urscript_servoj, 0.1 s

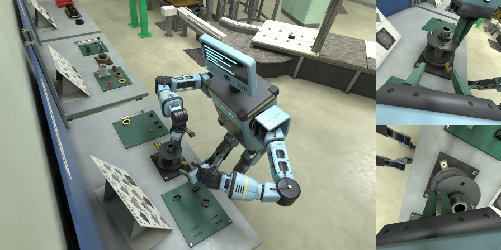R joints 121 13 -87 97 -85 94 -42, 451 3 132, 1 0 -100, 81 59 0, 12. L joints 99 64 -80 112 -53 44 -55, 483 155 122, 12 -85 -51, -99 -14 0, 64. Torso joints 419. Base. Camera 900 770 1134, -40 -60 -69, -86 51 5
servoj([2.1061, 0.2318, -1.5109, 1.6974, -1.4769, 1.6387, -0.7300]) # right
rq_move(227) # right
servoj([1.7364, 1.1154, -1.3980, 1.9527, -0.9330, 0.7634, -0.9556]) # left
rq_move(106) # left
set_torso([0.419])
set_base([0.000, 0.000, 0.0000])

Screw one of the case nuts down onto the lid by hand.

servoj([2.1265, 0.2313, -1.5358, 1.6954, -1.4552, 1.6160, -0.2681]) # right
rq_move(255) # right
servoj([1.7355, 1.1154, -1.3981, 1.9518, -0.9324, 0.7634, -0.9568]) # left
